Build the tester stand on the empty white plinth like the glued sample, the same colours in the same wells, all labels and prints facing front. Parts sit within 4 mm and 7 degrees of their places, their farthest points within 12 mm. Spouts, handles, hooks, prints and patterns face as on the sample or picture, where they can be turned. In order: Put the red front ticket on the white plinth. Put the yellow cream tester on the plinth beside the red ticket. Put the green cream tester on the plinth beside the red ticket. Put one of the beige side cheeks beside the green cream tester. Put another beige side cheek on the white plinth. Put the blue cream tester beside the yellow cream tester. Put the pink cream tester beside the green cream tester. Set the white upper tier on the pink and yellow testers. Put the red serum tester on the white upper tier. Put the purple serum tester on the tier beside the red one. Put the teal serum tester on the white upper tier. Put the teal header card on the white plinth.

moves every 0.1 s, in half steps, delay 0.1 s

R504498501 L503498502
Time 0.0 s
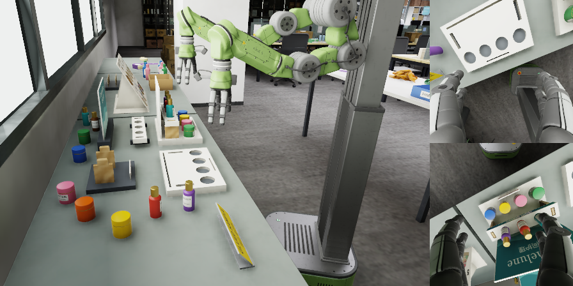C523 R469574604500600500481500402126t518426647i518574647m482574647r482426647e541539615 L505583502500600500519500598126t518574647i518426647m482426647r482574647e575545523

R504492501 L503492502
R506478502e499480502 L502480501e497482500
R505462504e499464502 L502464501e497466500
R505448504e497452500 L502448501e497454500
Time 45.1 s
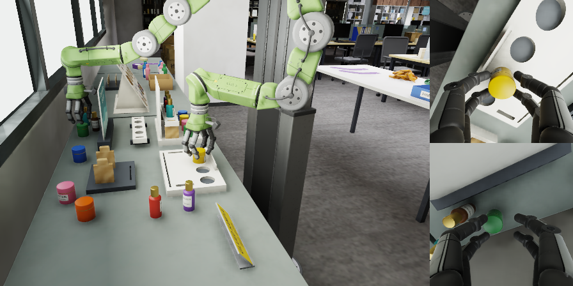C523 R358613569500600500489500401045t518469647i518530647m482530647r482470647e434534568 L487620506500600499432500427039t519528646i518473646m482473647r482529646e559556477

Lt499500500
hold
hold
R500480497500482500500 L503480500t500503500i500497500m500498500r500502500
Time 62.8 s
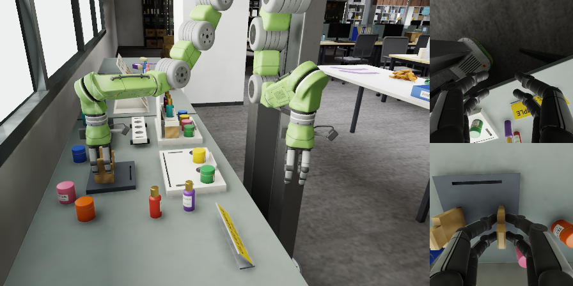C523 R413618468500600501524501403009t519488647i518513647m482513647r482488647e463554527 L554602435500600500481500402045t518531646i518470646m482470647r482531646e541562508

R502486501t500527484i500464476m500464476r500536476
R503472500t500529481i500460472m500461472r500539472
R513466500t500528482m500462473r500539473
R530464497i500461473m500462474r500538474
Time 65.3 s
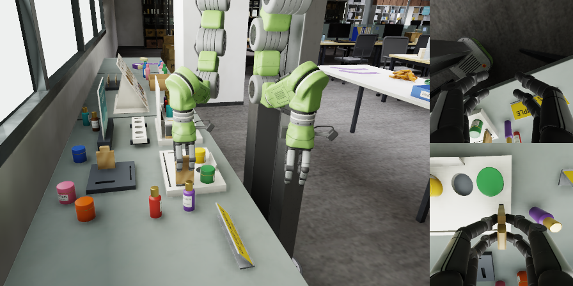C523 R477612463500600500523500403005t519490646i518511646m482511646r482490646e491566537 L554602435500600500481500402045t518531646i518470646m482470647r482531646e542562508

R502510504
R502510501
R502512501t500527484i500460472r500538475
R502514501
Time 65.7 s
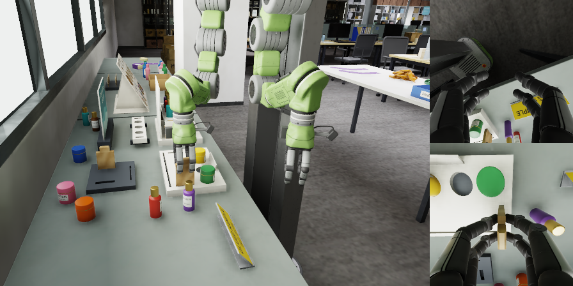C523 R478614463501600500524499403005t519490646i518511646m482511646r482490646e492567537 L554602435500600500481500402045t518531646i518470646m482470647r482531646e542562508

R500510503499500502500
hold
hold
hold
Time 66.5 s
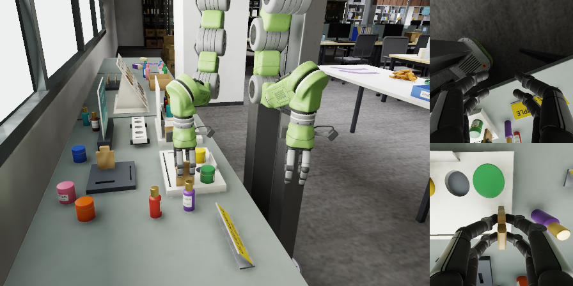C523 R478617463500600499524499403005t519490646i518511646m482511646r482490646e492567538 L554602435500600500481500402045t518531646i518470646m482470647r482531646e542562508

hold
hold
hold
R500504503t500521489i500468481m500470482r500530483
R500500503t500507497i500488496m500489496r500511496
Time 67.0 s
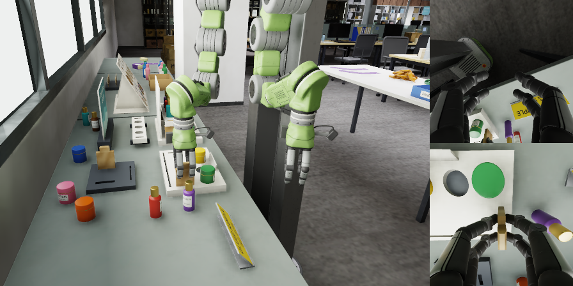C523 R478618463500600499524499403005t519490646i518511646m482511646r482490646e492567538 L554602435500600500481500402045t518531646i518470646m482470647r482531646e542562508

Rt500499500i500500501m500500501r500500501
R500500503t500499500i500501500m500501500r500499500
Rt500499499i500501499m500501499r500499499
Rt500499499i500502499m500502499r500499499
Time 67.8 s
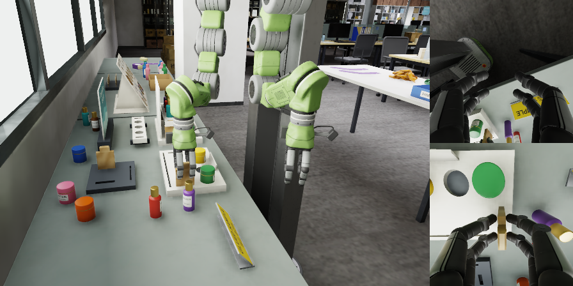C523 R478618463500600499524499403016t519485645i518516646m482516646r482485646e492567538 L554602435500600500481500402045t518531646i518470646m482470647r482531646e542562508

R499452502t500495501m500505501r500495501
R495432504t500496501i500504501r500495501
R483424510i500502500
R452434524t500498500r500498500
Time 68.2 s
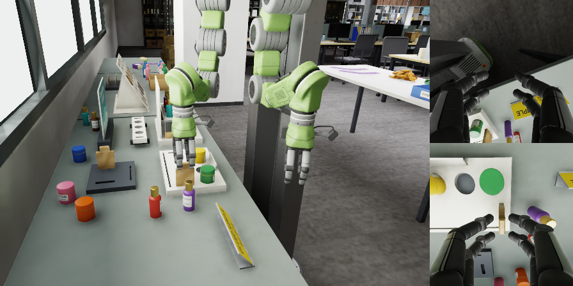C523 R476605463500600499524499403026t519479647i518521647m482521647r482479647e491565536 L554602435500600500481500402045t518531646i518470646m482470647r482531646e542562508

R421454535m500501500
R402472544
R397484547e469482514 Le500502500
R395492549e471478516 Le500504500
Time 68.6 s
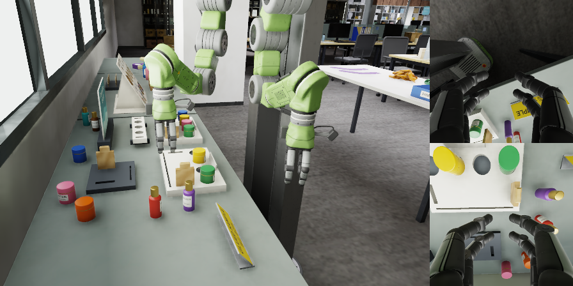C523 R460598470501600499524499403028t519478646i518521647m482522647r482478647e487563538 L554603435500600500481500402045t518531646i518470646m482470647r482531646e542562508

R397496547502500501500
R398502549
R398508549
R398512546
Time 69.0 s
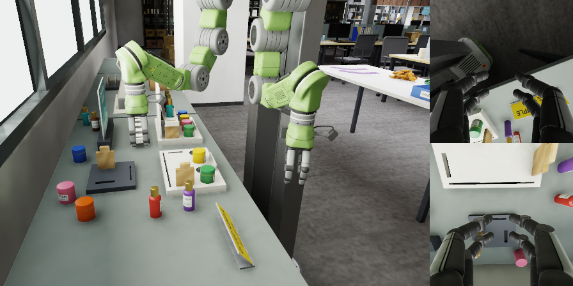C523 R435598481501600499524499403028t519478646i518521647m482522647r482478647e478560541 L554602435500600500481500402045t518531646i518470646m482470647r482531646e542562508

R398516543
R403518539
R414518535500500503500
R436514525
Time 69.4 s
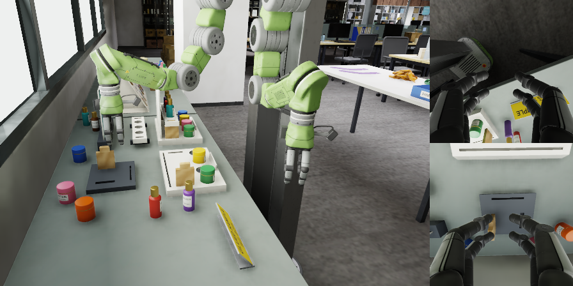C523 R415602489501600500524499403028t519478646i518521647m482522647r482478647e468559540 L554602435500600500481500402045t518531646i518470646m482470647r482531646e542562508

R458508516
R477504510
R487502508
R492500504
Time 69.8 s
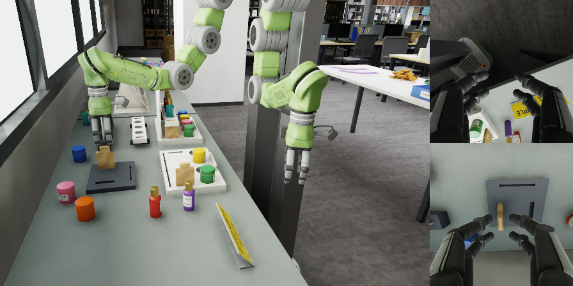C523 R408604491501600500524500403028t519478646i518521647m482522647r482478647e465559540 L554602435500600500481500402045t518531646i518470646m482470647r482531646e541562508

R496500502
hold
hold
hold
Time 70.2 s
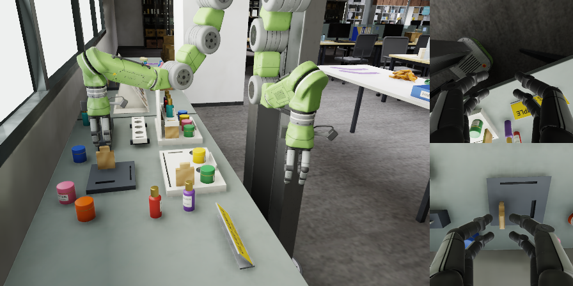C523 R407604492500600500524500403028t519478646i518521647m482522647r482478647e465559540 L554602435500600500481500402045t518531646i518470646m482470647r482531646e542562508

hold
hold
R503498500
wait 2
R502518501
R502540501
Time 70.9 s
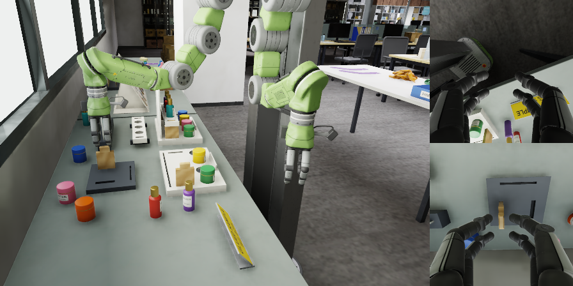C523 R407604491500600500524500403028t519478646i518521647m482522647r482478647e465559540 L554602435500600500481500402045t518531646i518470646m482470647r482531646e542562508

R502556501
R502558501t500502500i500497500m500497500r500503500
R502546501t500505500i500495500m500494500r500505500
R503528502i500495500r500505500
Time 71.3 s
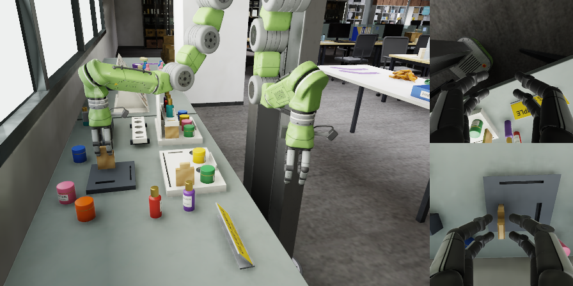C523 R408614491501600500524500403027t519478646i518521647m482521647r482478647e466560541 L554602435500600500481500402045t518531646i518470646m482470647r482531646e542562508

R502512501t500505500i500494500m500494500r500505500
Rt500505500i500494500m500494500r500505500
R502498501i500494500m500494500r500505500
Rt500505500i500494500m500494500r500505500
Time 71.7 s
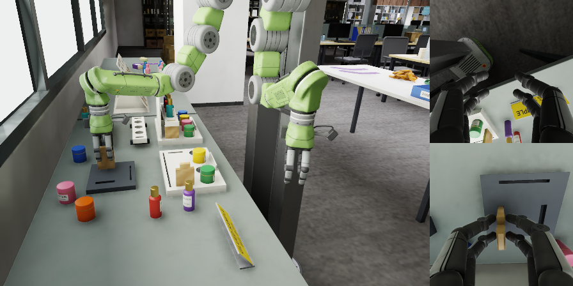C523 R408619491500600500524500403014t519485646i518514647m482514647r482485647e466561541 L554602435500600500481500402045t518531646i518470646m482470647r482531646e542562508

Rt500505500i500494500m500494500r500505500
Rt500510495i500484492m500484492r500515493
R502496501t500520489i500470481m500469481r500530482
R502486501t500528482i500460470m500460470r500540471
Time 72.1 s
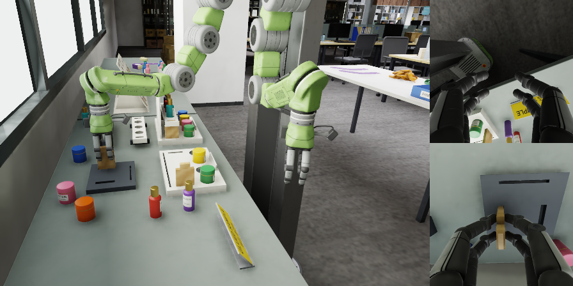C523 R408618491500600500524500403008t519488647i518511648m482511648r482487647e466561541 L554602435500600500481500402045t518531646i518470646m482470647r482531646e542562508

R503472502i500462473m500461472r500539473
R512466507m500462473
R526468512t500526484
R555474524
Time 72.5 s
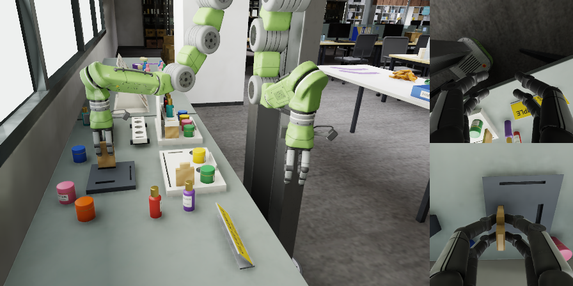C523 R409614492500600500524500403005t519489645i518510646m482509646r482488646e467561542 L554602435500600500481500402045t518531646i518470646m482470647r482531646e542562508

R581476536
R596478545
R601480549
R603488550501502498500
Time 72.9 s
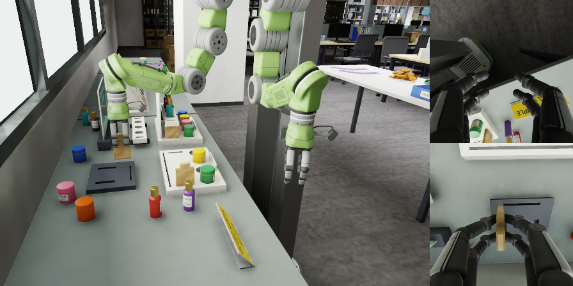C523 R426608500499600499524500403005t519489645i518510646m482509646r482488646e482566553 L554602435500600500481500402045t518531646i518470646m482470647r482531646e542562508

R603496550
R600504553
R599510557
R591514559501502498500
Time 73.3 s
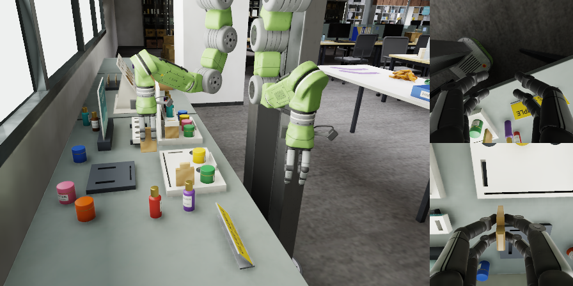C523 R444607509499600499523500403005t519489645i518510646m482509646r482488646e494567564 L554602435500600500481500402045t518531646i518470646m482470647r482531646e542562508

R579516557
R559516545
R540512533
R522508517
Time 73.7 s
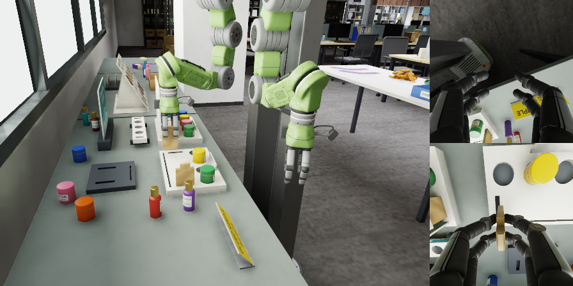C523 R460610520499600500523500403005t519489645i518510646m482509646r482488646e506567579 L554602435500600500481500402045t518531646i518470646m482470647r482531646e542562508

R511508508
R505508504
hold
R502502501
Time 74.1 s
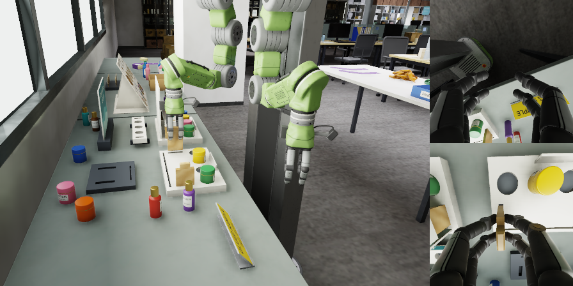C523 R464612522500600500523500403005t519489645i518510646m482509646r482488646e509566583 L554602435500600500481500402045t518531646i518470646m482470647r482531646e542562508

hold
R500500500
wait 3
R500500500
hold
R500500500
hold
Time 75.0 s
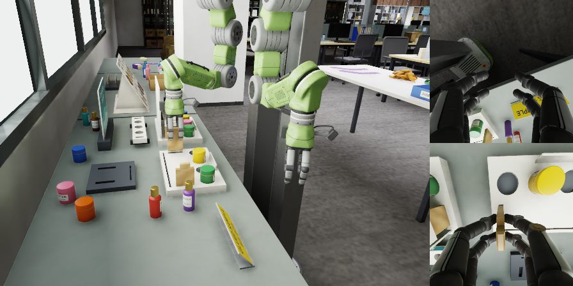C523 R464612522500600500523500403005t519489645i518510646m482509646r482488646e509566583 L554602435500600500481500402045t518531646i518470646m482470647r482531646e542562508

hold
R500504500
R502508501499500502500
R503510500
R502510501
R500512500
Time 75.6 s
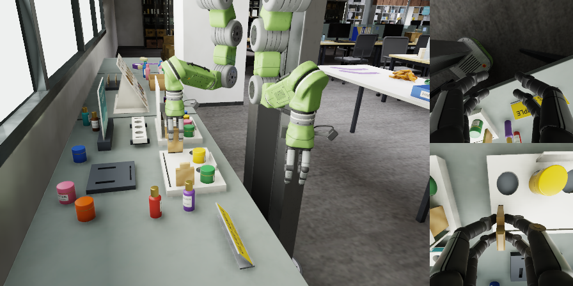C523 R464614522499600500523500403005t519489645i518510646m482509646r482488646e509566583 L554602435500600500481500402045t518531646i518470646m482470647r482531646e542562508

R500514500
R500512500
hold
hold
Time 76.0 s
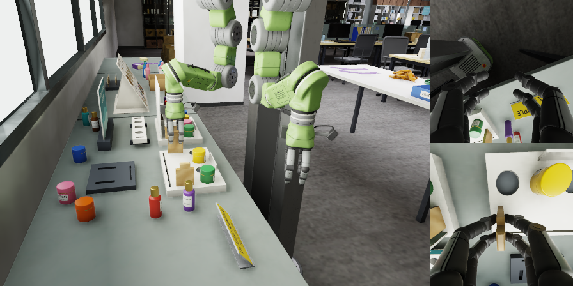C523 R464616522499600499523500403005t519489645i518510646m482509646r482489646e509567583 L554602435500600500481500402045t518531646i518470646m482470647r482531646e542562508

hold
R500510503
R500516503
R500520500
R500520500
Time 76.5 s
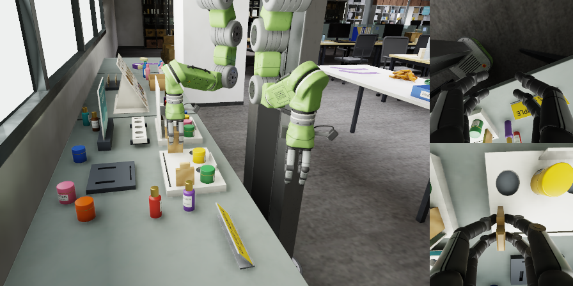C523 R464617522499600499523500403005t519489645i518510646m482509646r482489646e509567584 L554602435500600500481500402045t518531646i518470646m482470647r482531646e542562508

R500516503
hold
hold
hold
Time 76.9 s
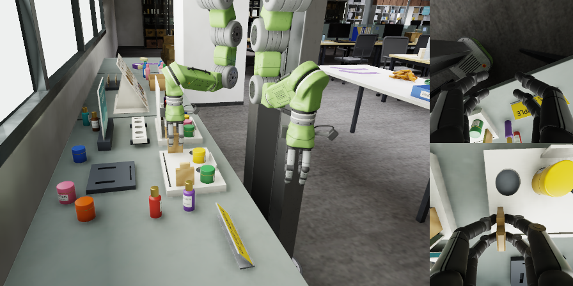C523 R464618522499600499523499403005t519489645i518509646m482509646r482489646e509567584 L554602435500600500481500402045t518531646i518470646m482470647r482531646e542562508

R502506501t500514494i500479490m500478489r500521490
R500500500500500500500t500501500i500499500m500499500r500501500
Rt500499500i500501500m500501500r500499500
Rt500499500i500501500m500501500r500499500
Rt500499499i500501499m500501499r500499499
Rt500498500i500502500m500502500r500499500
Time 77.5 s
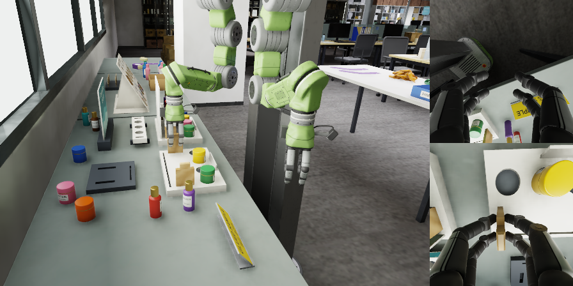C523 R464618522499600499523499403010t519486645i518512646m482512647r482486646e509567584 L554602435500600500481500402045t518531646i518470646m482470647r482531646e542562508

R500498500r500499500
R499480502t500494500i500508500m500508500r500494500
R499460502t500496500i500505500m500506500r500497500
R496446499t500491501i500510500m500510500r500492500
R487444498t500488501i500513500m500512500r500488500
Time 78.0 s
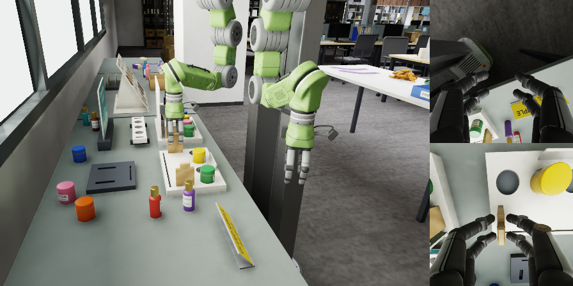C523 R463614522499600499523499403021t519481645i518517646m482518646r482482646e509566583 L554602435500600500481500402045t518531646i518470646m482470647r482531646e542562508

R460460493m500511500r500488501
R428480486501498498500
R403490479501494498500
R390492480500492500500
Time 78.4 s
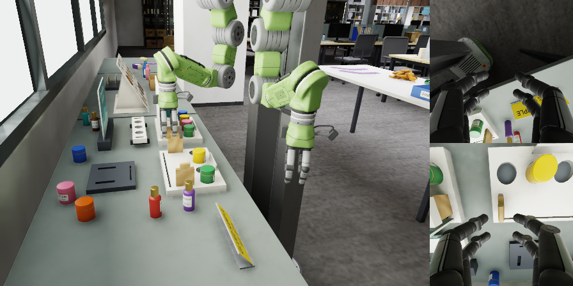C523 R456606521499600499523499403044t519470646i518529646m482529647r482470647e505566576 L554602435500600500481500402045t518531646i518470646m482470647r482531646e542562508

R386494482500490500500m500501500
R385498486500488503500
R386504489500488503500
R386510492500488503500
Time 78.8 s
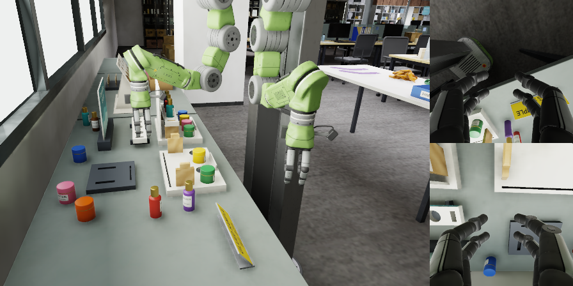C523 R429605516500600499531499405045t519469646i518530646m482531647r482469647e486565559 L554602435500600500481500402045t518531646i518470646m482470647r482531646e542562508

R386512495499488502500
R386514495499490502500
R388516493500492503500
R388518493500492503500
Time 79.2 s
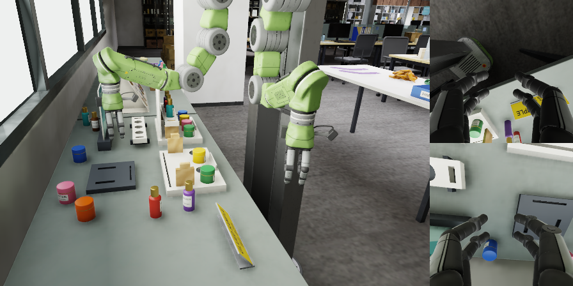C523 R408607515501600499538499407045t519469646i518530646m482531647r482469647e472563553 L554602435500600500481500402045t518531646i518470646m482470647r482531646e542562508

R393518492
R400514493
R424512495
R448508496
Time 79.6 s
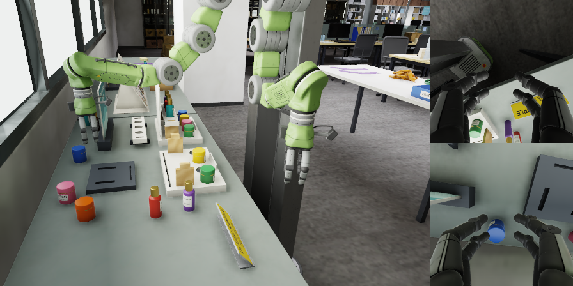C523 R385611513502600500541499409045t519469646i518530646m482531647r482469647e454555547 L554602435500600500481500402045t518531646i518470646m482470647r482531646e541562508

R470506497
R482502497500500503500
R493502500
R496498499
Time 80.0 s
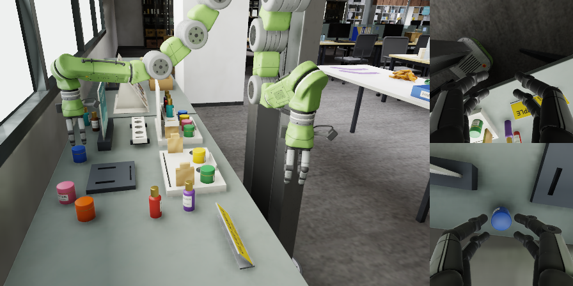C523 R377613513501600500541500409045t519469646i518530646m482531647r482469647e447550545 L554602435500600500481500402045t518531646i518470646m482470647r482531646e541562508

R500500500
hold
hold
hold
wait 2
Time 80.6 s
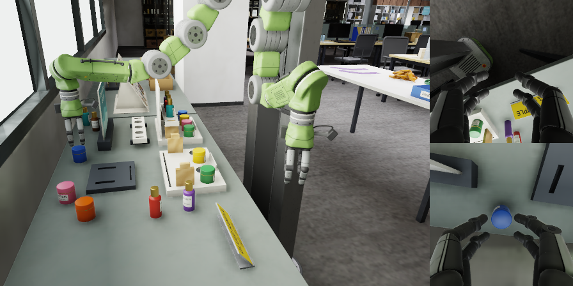C523 R376613512500600500541500409045t519469646i518530646m482531647r482469647e446550545 L554602435500600500481500402045t518531646i518470646m482470647r482531646e541562508

R503498502
hold
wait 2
R503512500500486500500
R504528501500474500500
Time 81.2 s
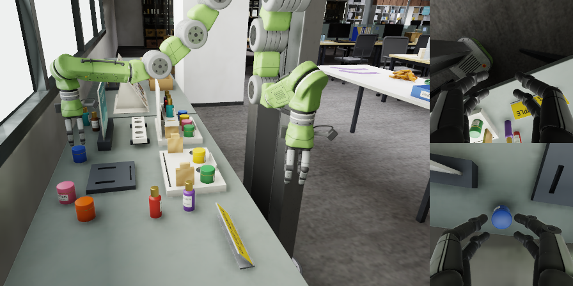C523 R376613513500600500542500409045t519469646i518530646m482531647r482469647e446550545 L554602435500600500481500402045t518531646i518470646m482470647r482531646e541562508

R503538502500476500500
R502538501499486502500t500502500i500498500m500497500r500503499
R502530501t500505500i500496500m500495500r500506499
R502520501m500495500r500505500
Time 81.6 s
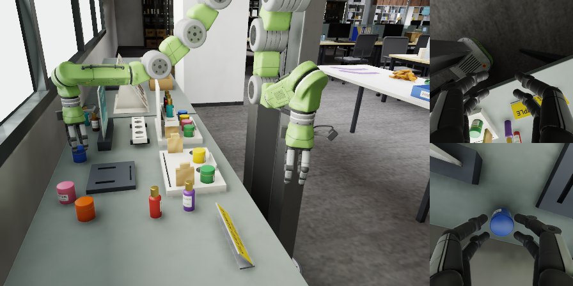C523 R376621513500600500554500416044t519470646i518530646m482530647r482471647e446550545 L554602435500600500481500402045t518531646i518470646m482470647r482531646e541562508

R502508501500498500500t500505500i500496500m500495500r500504500
Rt500505500i500496500m500495500r500504500
Rt500505500i500496500m500499500r500505500
Rt500505500i500496500m500501500r500501500
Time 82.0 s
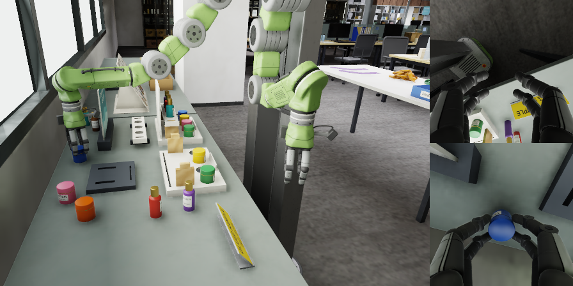C523 R376623513500600500555500417033t519476646i518525646m482525647r482475646e446550544 L554602435500600500481500402045t518531646i518470646m482470647r482531646e541562508

Rt499500500i500496501r500499500
Rt500502499i500497499m500494498r500504498
R503498500t500506498i500492497m500489497r500510497
R511488498t500507498i500492497m500489497r500511497
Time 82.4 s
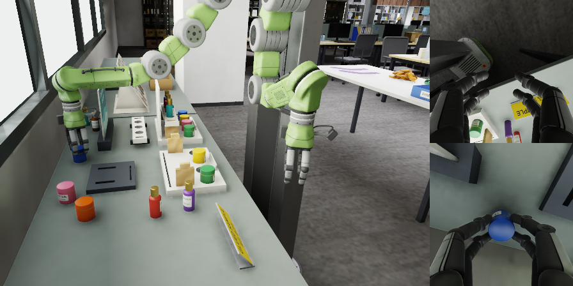C523 R376623513500600500555500417029t519478646i518523646m482524646r482476646e446550545 L554602435500600500481500402045t518531646i518470646m482470647r482531646e541562508

R526476499m500491498
R554466498
R584460498t500506498i500492498m500490498
R604456495500504500500t500507498i500490497m500489497r500511497
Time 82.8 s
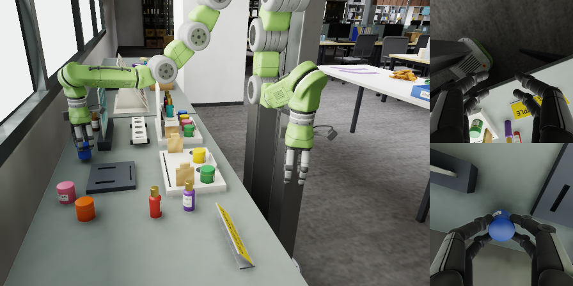C523 R384618512500600500555500416028t519479646i518522646m482524646r482477646e451554546 L554602435500600500481500402045t518531646i518470646m482470647r482531646e541562508

R609456495500512500500t500508498i500489497m500487497r500513497
R612458494500524497500t500508497i500488496m500487496r500513496
R611458496500534497500
R610458497500540497500
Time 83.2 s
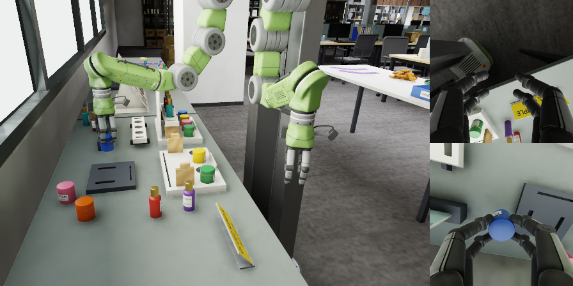C523 R409608511499600499541500409027t519480646i518522646m482523646r482478646e473563552 L554602435500600500481500402045t518531646i518470646m482470647r482531646e542562508

R608458499500546497500
R610458500501550496500
R612458504502552497500
R612462507501554498500
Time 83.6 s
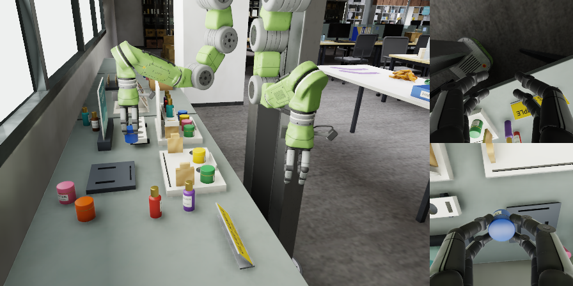C523 R429600511499600499513500401027t519480646i518522646m482523646r482478646e484562557 L554602435500600500481500402045t518531646i518470646m482470647r482531646e542562508

R614466508500556497500
R614472515500554497500
R614476521500554497500
R615484527500552497500
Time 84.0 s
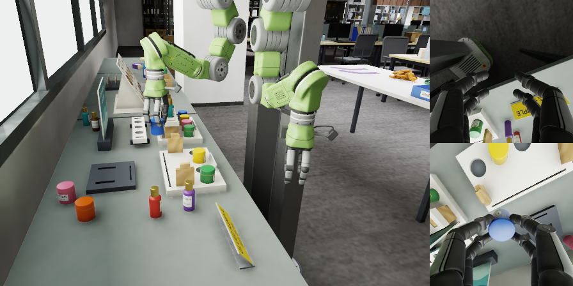C523 R455593515499600500470499405027t519480646i518522646m482523646r482478646e501554572 L554602435500600500481500402045t518531646i518470646m482470647r482531646e542562508

R613494530500548497500
R606520532500544497500
R594546531500538497500e511502581
R570572523501526498500e500526563 Le499494502
